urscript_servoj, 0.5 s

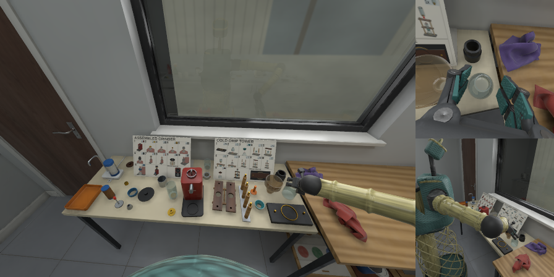R joints 94 59 58 116 35 56 90, 757 -330 129, 61 -9 -79, -15 -99 0, 64. Torso joints 740. Base. Camera 133 24 843, 76 23 -60, 29 -96 0
servoj([1.6405, 1.0376, 1.0184, 2.0224, 0.6175, 0.9743, 1.5712])
rq_move(110)
set_torso([0.740])
set_base([0.000, 0.000, 0.0000])

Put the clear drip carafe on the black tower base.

servoj([1.6043, 1.0000, 1.0135, 1.9496, 0.5976, 0.9291, 1.5840])
set_base([0.000, 0.000, -0.0001])
